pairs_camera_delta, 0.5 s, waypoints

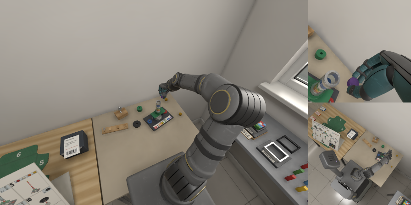R 51 -43 772, -4 66 75, -49 -67 56, 16, tips 13 22 105, 18 51 105, 4 50 106. Base. Camera 749, 0 -67 -74

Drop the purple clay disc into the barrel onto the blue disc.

position x=-26 y=+23 z=-8 rotation rx=-0.3 ry=-0.2 rz=+0.0 grip=-15 thumb thumb_x=+1 thumb_y=+8 thumb_z=-2 index index_x=-1 index_y=-5 index_z=-1 middle middle_x=+0 middle_y=-2 middle_z=-1 | base forward=+0 left=+0 turn_left=+0.0
